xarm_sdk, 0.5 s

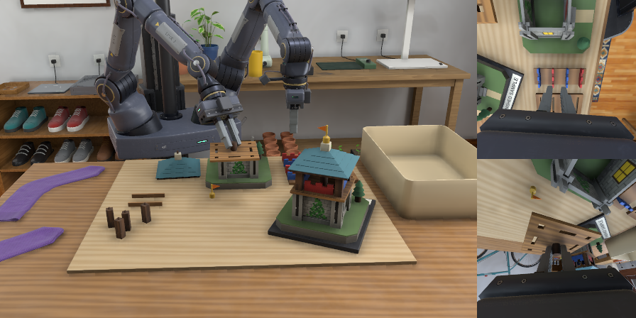R 607 15 169, 63 13 -76, -20 98 0, 17. L 529 235 155, 0 0 -100, -91 42 0, 16. Base. Camera 1653 -373 588, -86 33 -38, 37 93 -2
right.set_servo_cartesian([607.3, 15.4, 169.4, -179.9, 40.3, -168.7])
right.set_gripper_position(129)
left.set_servo_cartesian([529.3, 234.9, 155.3, -179.9, -0.2, -115.1])
left.set_gripper_position(122)
base.move(0.0, 0.0, 0.0)

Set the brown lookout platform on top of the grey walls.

right.set_servo_cartesian([502.5, 68.0, 184.6, -179.7, 40.0, -169.9])
right.set_gripper_position(8)
left.set_servo_cartesian([532.0, 245.2, 139.9, -180.1, 0.3, -110.7])
